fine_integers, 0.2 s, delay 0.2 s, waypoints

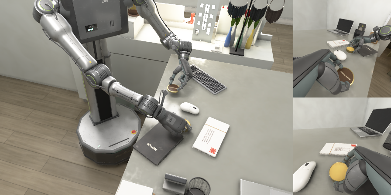R 780 164 20, -19 52 -83, 94 34 0, 43, tips 18 15 148, 18 98 149, 7 54 75, -12 51 66, -26 50 61. L 536 280 57, 12 -67 -73, -99 -17 0, 33, tips 18 -21 148, 18 -90 149, 8 -54 76, -12 -51 67, -26 -49 61. Camera 1367 -369 944, -64 35 -69, 48 88 1
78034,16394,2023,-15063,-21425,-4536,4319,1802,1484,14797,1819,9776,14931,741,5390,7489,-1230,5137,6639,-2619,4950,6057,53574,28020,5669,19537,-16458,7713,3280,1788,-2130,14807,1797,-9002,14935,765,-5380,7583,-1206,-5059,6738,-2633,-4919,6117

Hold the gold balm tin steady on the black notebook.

78001,16452,2045,-15014,-21330,-4607,2785,1896,3102,14605,1975,8169,14718,743,5400,7491,-1257,5177,6602,-2532,4871,6115,57095,29283,8961,19463,-16414,7827,1729,1891,-3538,14599,1919,-7622,14724,764,-5298,7671,-1219,-5082,6720,-2598,-4917,6105
